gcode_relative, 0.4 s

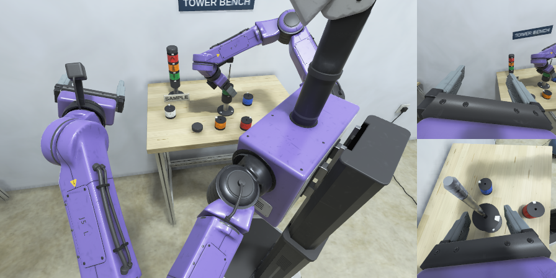R 458 -220 977, -17 -62 -76, -96 26 0, 76. L 424 328 1259, 83 -55 -7, -54 -77 -34, 94. Base. Camera -62 479 1541, 46 -52 -72, -72 -69 3

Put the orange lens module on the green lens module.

T1 G91 G1 X-1.4 Y66.0 Z-10.8 A-0.6 B0.3 C14.4 S75.9
